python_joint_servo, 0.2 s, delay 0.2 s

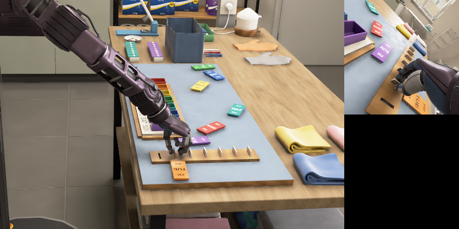R joints 94 72 -136 92 44 -17 60, 472 -403 46, 0 0 -100, 100 -1 0, 12, tips 13 27 105, 20 52 106, 6 51 105, -9 34 55, -18 33 50. Torso joints 744. Base. Camera 219 -1770 773, 16 90 -41, 99 -15 5
arm.servo_j([1.634, 1.259, -2.375, 1.606, 0.772, -0.294, 1.050])
arm.gripper.move(0.012)
arm.move_thumb(0.013, 0.027, 0.105)
arm.move_index(0.020, 0.052, 0.106)
arm.move_middle(0.006, 0.051, 0.105)
arm.move_ring(-0.009, 0.034, 0.055)
arm.move_little(-0.018, 0.033, 0.050)
torso.move(0.744)
base.move(0.000, 0.000, 0.000)

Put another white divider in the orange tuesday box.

arm.servo_j([1.634, 1.260, -2.375, 1.607, 0.772, -0.294, 1.050])
arm.gripper.move(0.000)
arm.move_thumb(0.013, 0.032, 0.105)
arm.move_index(0.020, 0.041, 0.106)
arm.move_middle(0.006, 0.042, 0.105)
